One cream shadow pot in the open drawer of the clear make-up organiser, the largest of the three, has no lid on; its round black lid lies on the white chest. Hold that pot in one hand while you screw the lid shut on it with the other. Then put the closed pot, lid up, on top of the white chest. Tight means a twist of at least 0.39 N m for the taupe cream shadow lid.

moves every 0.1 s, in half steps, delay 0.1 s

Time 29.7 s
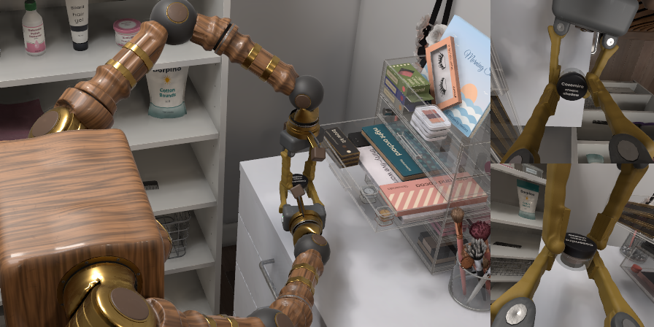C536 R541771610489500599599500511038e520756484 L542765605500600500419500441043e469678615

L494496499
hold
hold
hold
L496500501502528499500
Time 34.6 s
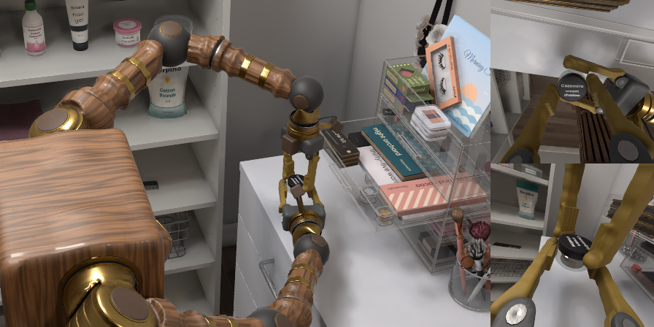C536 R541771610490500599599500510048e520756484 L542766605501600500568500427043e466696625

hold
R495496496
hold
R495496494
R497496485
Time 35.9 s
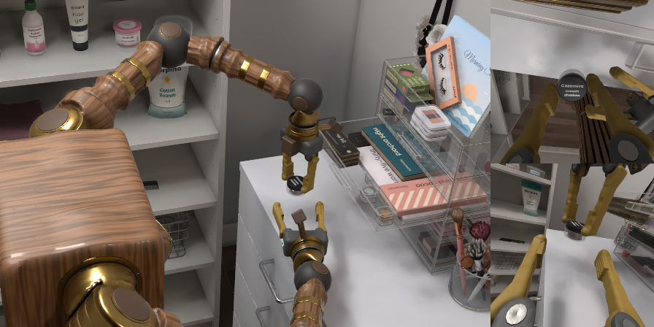C536 R542773590491500600600500509075e526761462 L542769607501600500569499427043e466697626

R485506459 L497596510
R489502478 L497580502
L496558501
L494532499
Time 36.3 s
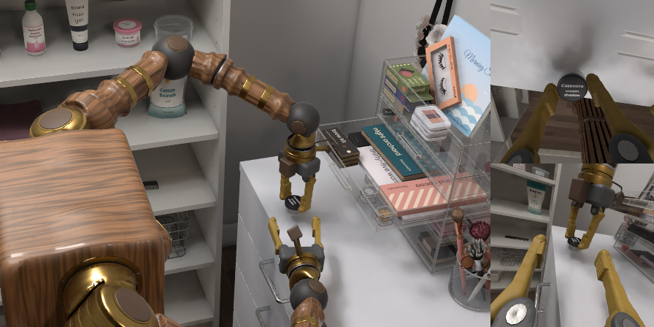C536 R540775582490500600600501510075e526763453 L542785609500600500569500427043e468705626

R496498498 L494516499
L496504498
hold
hold
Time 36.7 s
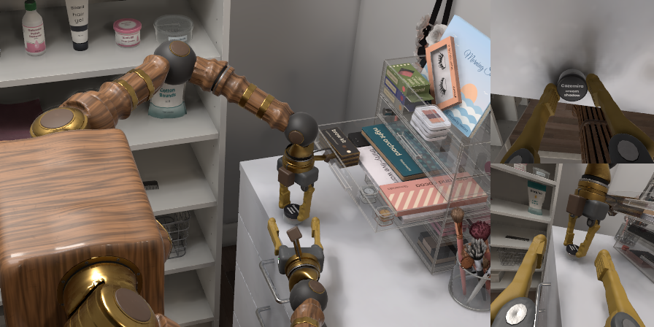C536 R539775581490500600600500510075e526763453 L542790610501600500569499427043e469707626

hold
L494498499500500500521
hold
hold
hold
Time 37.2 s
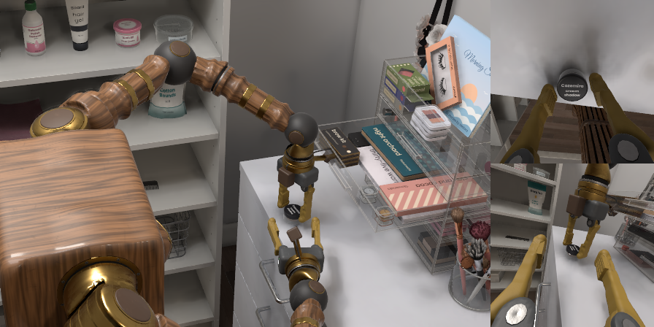C536 R539775581490500600600500510075e526763452 L542790609501600500569499427060e469707626

L496494498
L496488498
L494476499500500497500
L493462500500500493500
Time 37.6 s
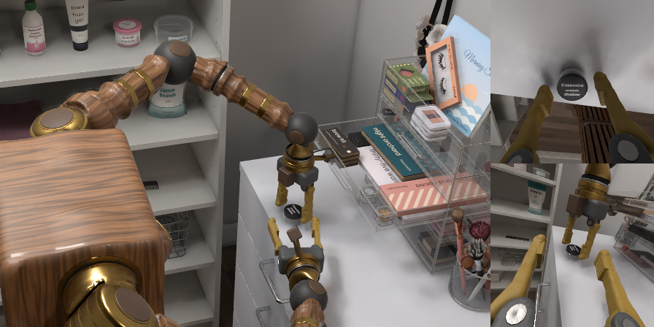C536 R539775581490500600600500510075e526763452 L542789609501600500569499427064e469707626

L488450501501500484500
L483442500502500472500
L480438500504500460500
L474438499504500450500
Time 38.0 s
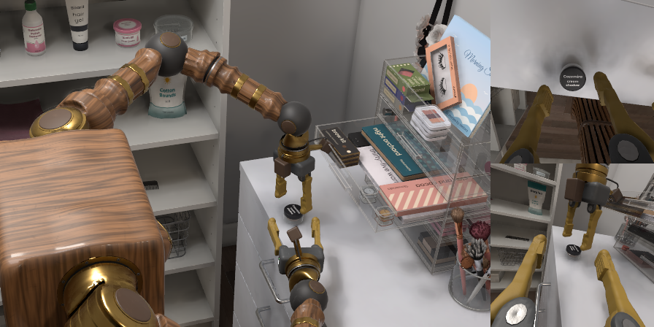C536 R539775581490500600600500510075e526763453 L541782609509600500568494427064e463703629

L473444497503500449500
L473450497502500452500
L478458496501500460500
L483470497500500473500
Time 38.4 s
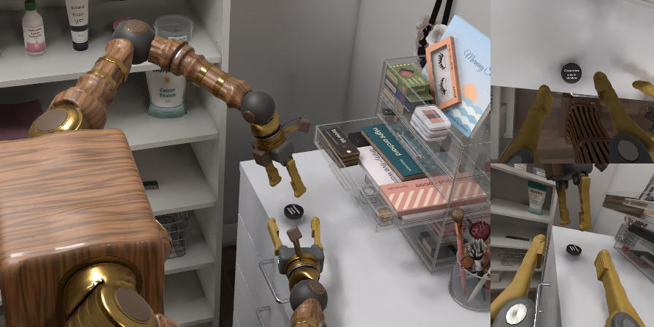C536 R539775581490500600600500510075e526763453 L537772609538592503564475427064e445702636

L489482495500502483500
L493492497
hold
hold
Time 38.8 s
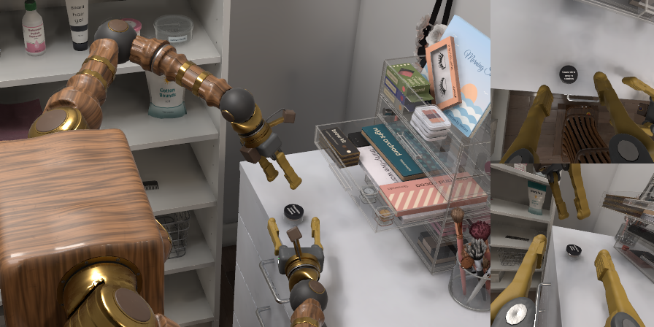C536 R539775581490500600600500510075e526763453 L535768609551586502559467426064e437703638

hold
hold
hold
hold
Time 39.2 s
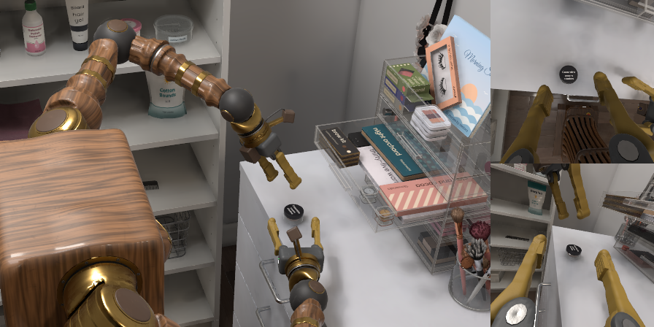C536 R539775581490500600600500510075e526763452 L535768609551586502559467426064e437703638

L496500498
hold
hold
hold
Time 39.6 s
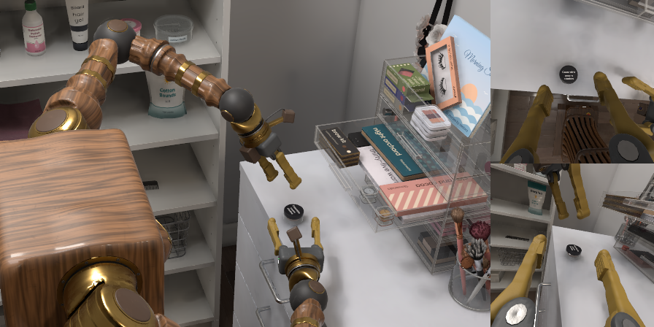C536 R539775581490500600600500510075e526763452 L535768609551586502559467426064e437703638

done
